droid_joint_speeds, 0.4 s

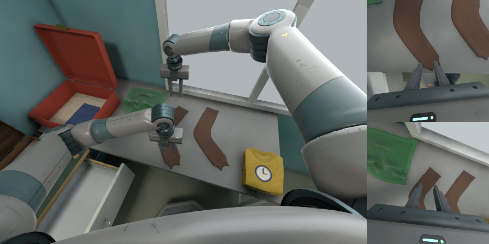R joints 92 12 -114 69 101 -68 69, 709 -53 363, 0 1 -100, -24 -97 -1, 37. L joints 53 19 -80 117 57 -102 77, 429 14 283, -1 0 -100, -25 -97 0, 37. Torso joints 788. Base. Head -8 55. Camera 129 -11 937, 56 -8 -82, -14 -99 0

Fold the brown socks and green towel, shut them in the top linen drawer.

[0.00, 0.00, 0.00, -0.01, 0.00, 0.00, 0.00, 0.71, 0.00, 0.00, 0.00, 0.00, 0.00, 0.00, 0.00, 0.71, 0.000, 0.002, -0.004, -0.194, 0.00, 0.00]
